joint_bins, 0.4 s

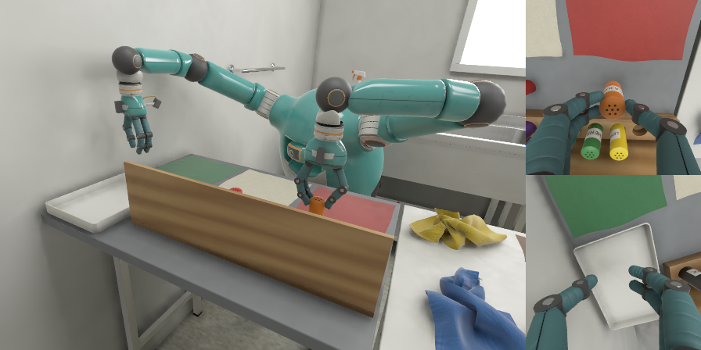R joints 141 57 -106 57 119 -94 -65, 638 -243 141, -2 -1 -100, -2 100 -1, 44, tips 0 -31 146, 12 29 147, -12 30 147. L joints 146 90 -103 113 -67 88 155, 459 280 111, 0 0 -100, -27 96 -1, 28, tips 0 23 145, 12 -21 146, -12 -23 146. Torso joints 358. Base. Camera 1008 612 425, -68 -63 -38, -70 72 5

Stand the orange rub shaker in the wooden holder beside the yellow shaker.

129 128 128 128 128 127 128 89 128 128 128 128 128 128 128 128 128 137 131 118 92 128 141 91 25 128 124 127 128 130 127 128 130 127 126 128 128 128
